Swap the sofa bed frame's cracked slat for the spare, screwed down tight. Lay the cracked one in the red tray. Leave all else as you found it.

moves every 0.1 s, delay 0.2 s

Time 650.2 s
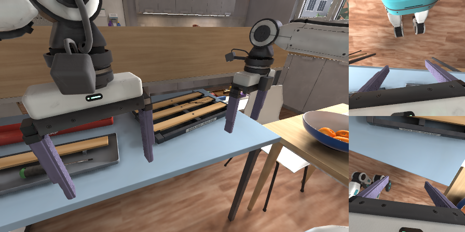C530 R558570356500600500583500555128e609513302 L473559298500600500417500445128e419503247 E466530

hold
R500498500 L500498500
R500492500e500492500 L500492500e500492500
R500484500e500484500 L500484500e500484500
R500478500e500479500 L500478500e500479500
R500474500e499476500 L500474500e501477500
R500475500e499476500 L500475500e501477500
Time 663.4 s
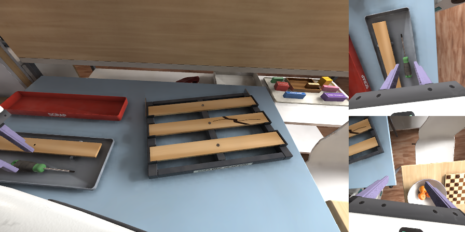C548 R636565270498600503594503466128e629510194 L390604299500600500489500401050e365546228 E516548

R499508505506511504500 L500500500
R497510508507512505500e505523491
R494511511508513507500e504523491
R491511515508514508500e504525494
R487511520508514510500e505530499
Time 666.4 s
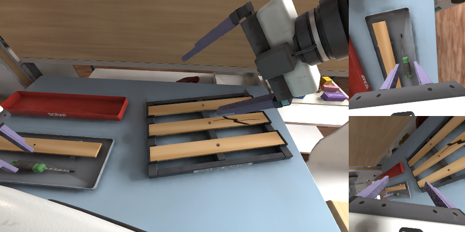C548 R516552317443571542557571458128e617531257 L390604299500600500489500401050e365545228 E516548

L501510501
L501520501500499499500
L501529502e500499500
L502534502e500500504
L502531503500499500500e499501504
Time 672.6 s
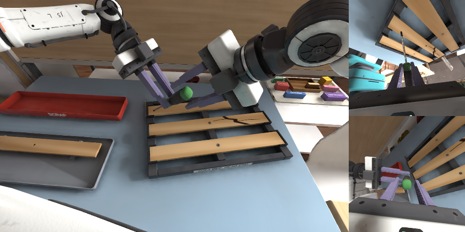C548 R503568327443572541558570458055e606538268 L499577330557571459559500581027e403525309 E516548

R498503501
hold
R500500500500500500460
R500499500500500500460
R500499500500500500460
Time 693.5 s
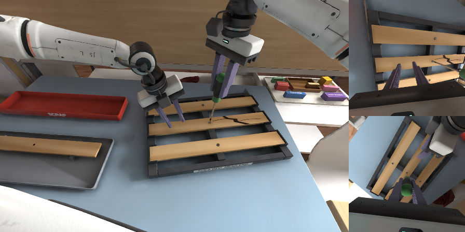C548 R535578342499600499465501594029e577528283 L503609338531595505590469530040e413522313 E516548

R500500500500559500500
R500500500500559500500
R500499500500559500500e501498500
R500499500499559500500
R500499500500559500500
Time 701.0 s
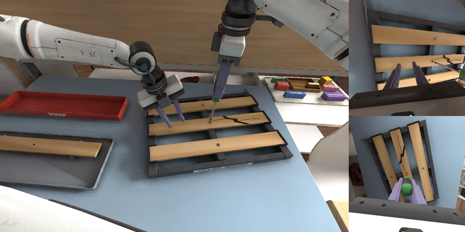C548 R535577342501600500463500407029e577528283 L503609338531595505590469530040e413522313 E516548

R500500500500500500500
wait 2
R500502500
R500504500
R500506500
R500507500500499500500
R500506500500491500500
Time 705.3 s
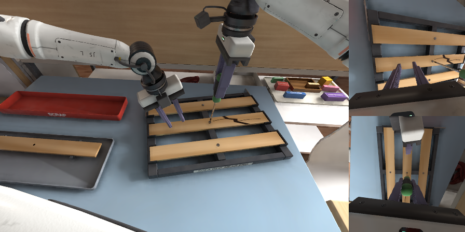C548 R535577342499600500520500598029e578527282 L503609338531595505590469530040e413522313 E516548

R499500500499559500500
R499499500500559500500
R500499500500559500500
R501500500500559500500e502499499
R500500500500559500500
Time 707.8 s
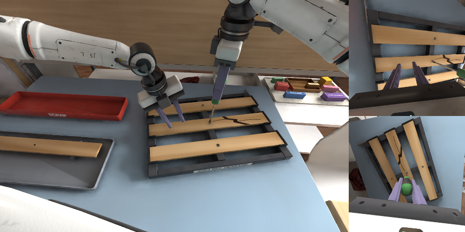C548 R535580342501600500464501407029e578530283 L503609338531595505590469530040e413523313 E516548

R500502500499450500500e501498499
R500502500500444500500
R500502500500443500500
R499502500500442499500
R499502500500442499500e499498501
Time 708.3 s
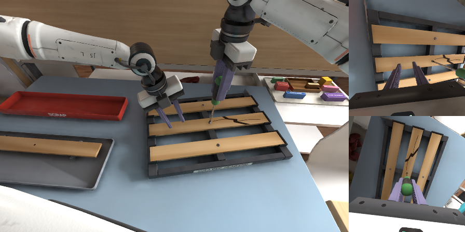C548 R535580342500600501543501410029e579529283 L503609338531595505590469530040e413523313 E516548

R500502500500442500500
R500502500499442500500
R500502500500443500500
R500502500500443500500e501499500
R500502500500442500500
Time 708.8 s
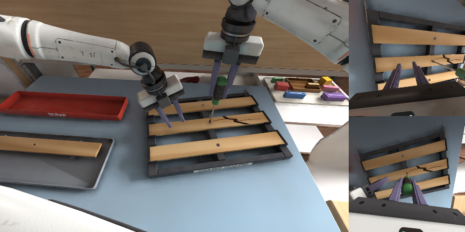C548 R535580342500600501600500496029e579529283 L503609338531595505590469530040e413523313 E516548

R500502500500442500500
R500502500500442500500
R500502500500442500500e500499500
R499502500500443500500
R499502500500443500500
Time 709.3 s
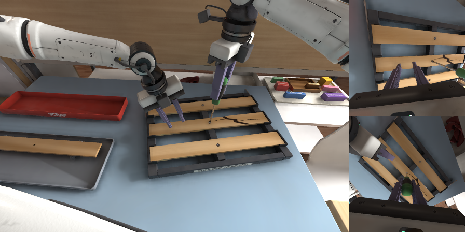C548 R535580342499600500550500586029e579529283 L503609338531595505590469530040e413522313 E516548

R500502500500442500500
R500502500500442500500e500499499
R500502500500443500500
R500502500500443500500
R500502500500442500500
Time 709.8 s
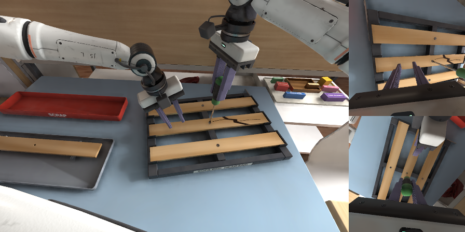C548 R535580342499600499448500585029e578528283 L503609338531595505590469530040e413523313 E516548

R500501500500446500500e499498500
R500497500500466500500
R500493500500492500500
R500492500500523500500
R499496500500547500500
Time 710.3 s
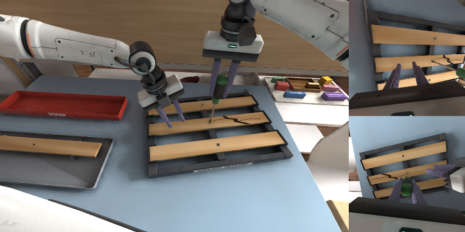C548 R535579342500600499402500518029e577527283 L503608338531595505590469530040e413522313 E516548

R500499500500557500500e501499500
R500499500500559500500
R500499500500559500500
R500500500500559500500e501499500
R500500500500559500500
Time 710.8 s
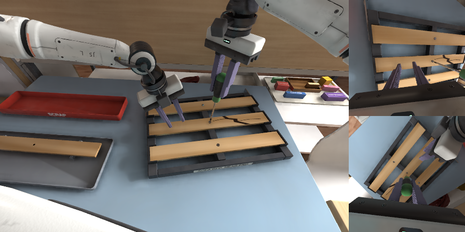C548 R535577342499600499455500589029e578527283 L503609338531595505590469530040e413522313 E516548

R500499500500559500500
R500499500500559500500
R500500500500559500500e502498499
R500500500500560500500
R500499500500560501500
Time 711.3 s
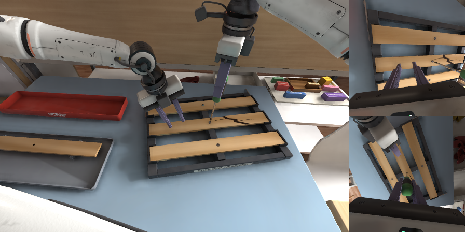C548 R535577342499600501560500580029e579527282 L503609338531595505590469530040e413522313 E516548

R500500500500559501500
R500500500500559500500e499498500
R500499500499559500500
R500499500500559500500
R500500500500559500500
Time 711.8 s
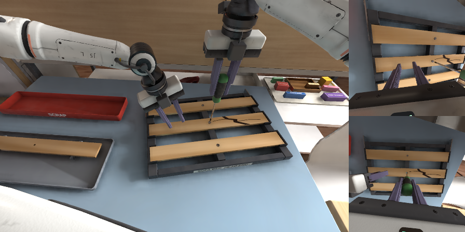C548 R535577342500600501598500480029e578527282 L503609338531595505590469530040e413523313 E516548

R500500499500559500500e499498500
R500499500500559500500
R500499500500559500500
R500500500500560500500
R500500500500556500500e499498500
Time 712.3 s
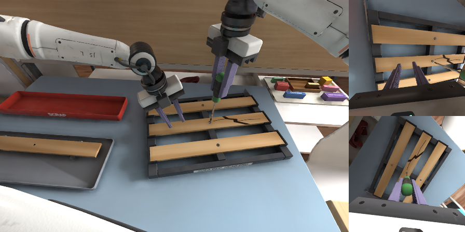C548 R535577342501600500525500403029e577527283 L503609338531595505590469530040e413523313 E516548

R500499500501534500500
R500499500501512500500
hold
hold
R501501499499500500500
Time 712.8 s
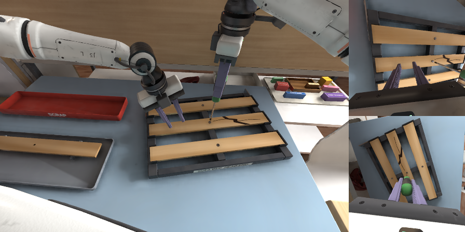C548 R535577342501600500461501408029e577527283 L503609338531595505590469530040e413523313 E516548

R501503499
R500506500
R500508500500498500500
R500506500500490500500
R500504500500479500500
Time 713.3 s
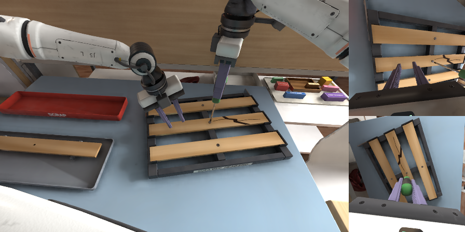C548 R535579342501600499462500408029e577528283 L503609338531595505590469530040e413523313 E516548

R500503500499463500500
R500502500499449500500
R500502500500442500500e502499500
R500502500500441500500
R500502500500441499500
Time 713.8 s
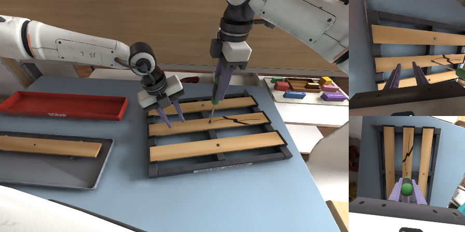C548 R535580342501600501525500403029e578528283 L503609338531595505590469530040e413523313 E516548

R500502500500440499500
R500502500499440500500e503499498
R501502500499441500500
R500502500500441499500
R500502500500440499500
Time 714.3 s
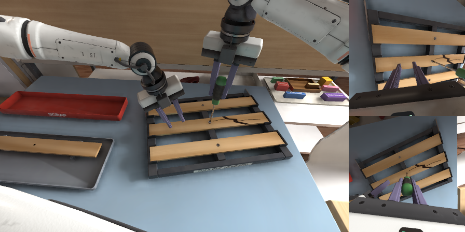C548 R535580342500600502598500480029e579528282 L503609338531595505590469530040e413523313 E516548

R500502500500440500500e501499500
R500502500500441500500
R500502500500441500500
R500502500500441500500
R500502500500441500500
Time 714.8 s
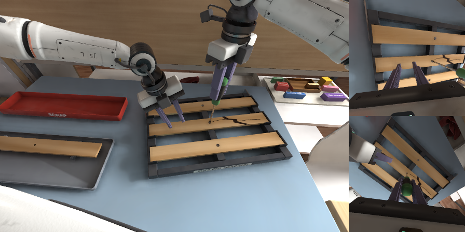C548 R535580342498600501561500579029e580529282 L503609338531595505590469530040e413523313 E516548

R500502500500440500500e498498500
R500502500500440500500
R500502500500441500500
R500502500500441500500
R500502500500441500500e497498501
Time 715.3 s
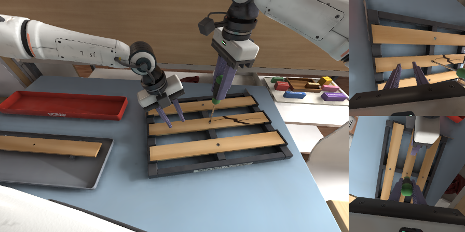C548 R535579342498600499455500589029e579528283 L503608338531595505590469530040e413522313 E516548

R500502500500441500500
R500502500500440500500
R500502500500440500500
R500502500500445500500e501498499
R500502500500466500500
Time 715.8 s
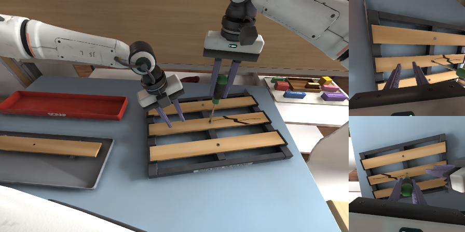C548 R535579342500600498400500499029e577528283 L503609338531595505590469530040e413522313 E516548

R500502500500488500500
hold
hold
R500499500499500500500 L502500500501504501500
R500495500 L505500501503510502500
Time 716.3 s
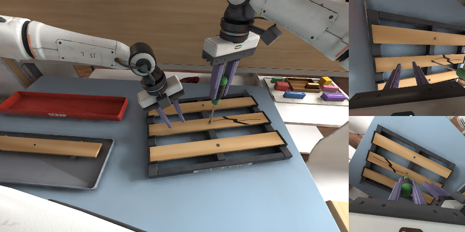C548 R535580342501600499409500458029e578527283 L503609338531595505590469530040e413523313 E516548

R500489499 L509499502506518504500
R500485499 L513498502508527505497
R500483500 L516499502509533505500
R501481499 L517499502509536506500
R506476493500502500500 L518499503508538506500
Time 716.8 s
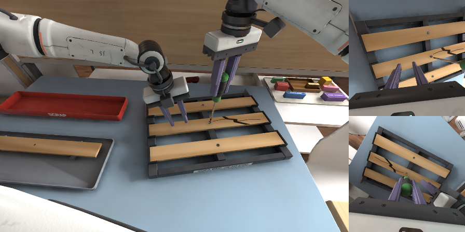C548 R535575342501600498409500458029e576524283 L507609338526596504596474496040e421523316 E516548

R513472484501504500500e520483491 L518499503508539506500
R524479472501506500500e539480482 L518499502507539506496
R533488461500509500500e551486475 L518498502507539506494
R537492455499510501500e553486468 L518499503506539505500
R537492454499510501500e549489465 L518498503505539505500
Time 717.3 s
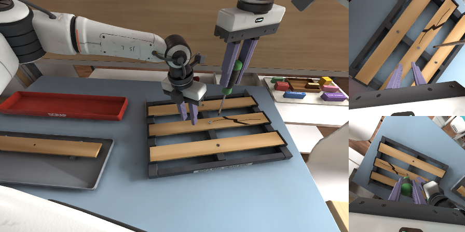C548 R543563333501600500406501465029e591516275 L517608340517598502570489429031e437524318 E516548

R536492455499510500500e544492463 L517498503505539505500
R536492455499510500500e539491460 L518499503504539505496
R537492455499510500500e536493457 L518499503503540505500
R537492455499510500500e533500457 L517499502502540505500
R535493457499510500500e529504458 L517499502502537505500
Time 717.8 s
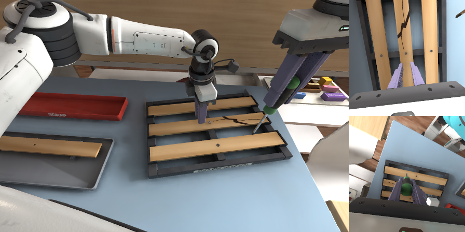C548 R563559308500600500401500483029e615511253 L527607341509600500504500400027e452527318 E516548

R531493462499509500500e524505460 L516502502501534504500
R523495472499506500500 L511509502500525503500
R514496483500504500500 L506516502500515502497
R507498492 L502519501501507501497
L501517500501502500474
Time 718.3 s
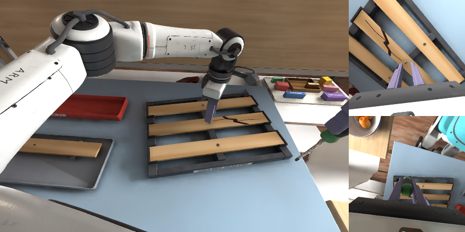C548 R578556289500600500400500498029e626514235 L534610342501600499447499415027e465531316 E516548

R500500501499500500500 L500510500
hold
hold
R500500500 L499502500500499500500
L499501500500496500500
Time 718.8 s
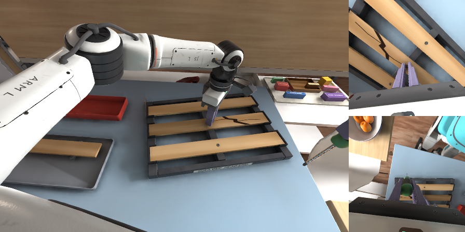C548 R580556288500600500400500500029e627514235 L535615342500600500444500417010e466533315 E516548

L499501500500492500500
L500501500500484500500
L500500500500477500500
L500500500499473500500
L499499501500472500500
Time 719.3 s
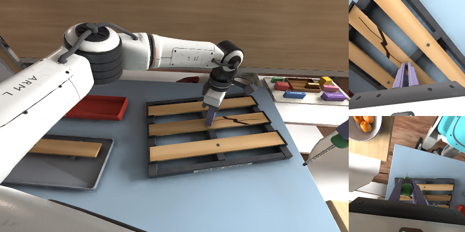C548 R580556288500600500400500500029e627514235 L535615342500600500459500409010e466533315 E516548

L499498501500473500500
L500497500500476500500
L500498500500482500500
L500499500500489500500
L500499500500494500500
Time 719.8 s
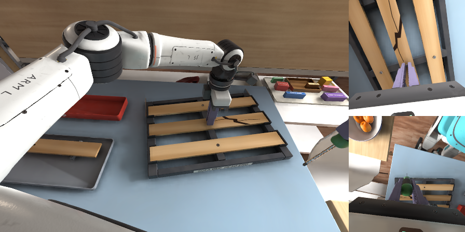C548 R580556288500600500400500500029e627514235 L535614342500600500507500400010e466532315 E516548

hold
hold
hold
L500491500
L499481500
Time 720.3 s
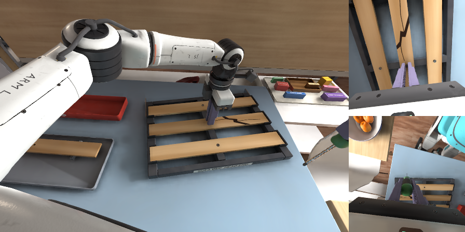C548 R580556288500600500400500500029e627514235 L535614342500600500514500401010e466532315 E516548

L493473499
L483472498500501500500e480478503
L465480496500502500500
L448492493499503500500
L438499493499503500500
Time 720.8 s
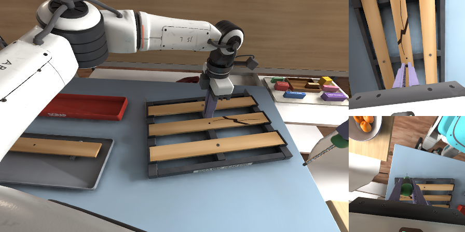C548 R580556288500600500400500500029e626514235 L527602342501600501513501401010e456523317 E516548

L436501493499502501500
L436501492499502501500
L436501492499503501500
L436501492499503501500e441499483
L436502492499503501500e443500478
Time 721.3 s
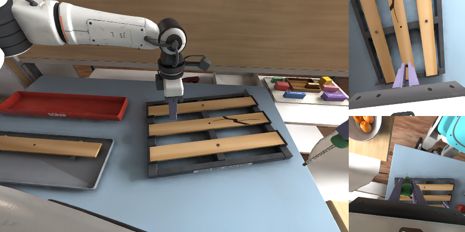C548 R580556288500600500400500500029e627514235 L493601338501600500508500400010e421520315 E516548

L436501493500503501500e445504474
L436501493500502501500e446508469
L436501492499502501500e450509465
L436501492499503501500
L437501493500503501500
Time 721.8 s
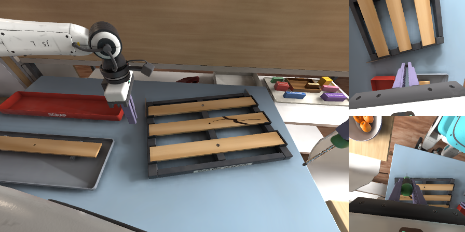C548 R580556288500600500400500500029e627514235 L458602333501600500503500400010e391523299 E516548

L436501493500503501500
L436501493499503501500
L436501493499502501500
L436500493500502501500
L436500493500503501500
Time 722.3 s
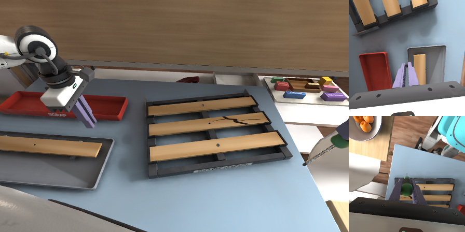C548 R580556288500600500400500500029e627514235 L423602329502600500498500400010e371533275 E516548

L436500493500503502500
L437501493500502502500e493518467
L436501493500502501500e496517473
L438502494500503501500e498513479
L448508494
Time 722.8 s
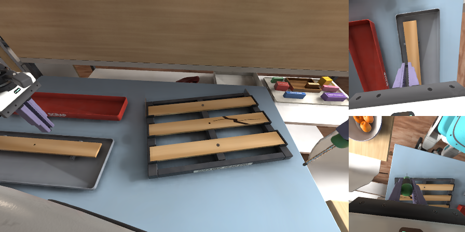C548 R580556288500600500400500500029e627514235 L388603325501600500493500400010e365543254 E516548

L462514496500501501500
L480518499
L493518500
L499511501
hold
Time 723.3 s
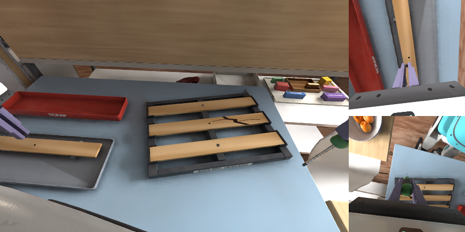C548 R580556288500600500400500500029e627514235 L371610323501600500490500400010e364545249 E516548

hold
hold
L506502495
L512504491
L511507492
L508508495500500500500
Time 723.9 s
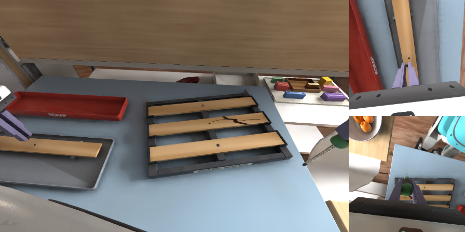C548 R580556288500600500400500500029e627514235 L373612322500600500491500400010e364546247 E516548

L504506498
hold
hold
hold
hold
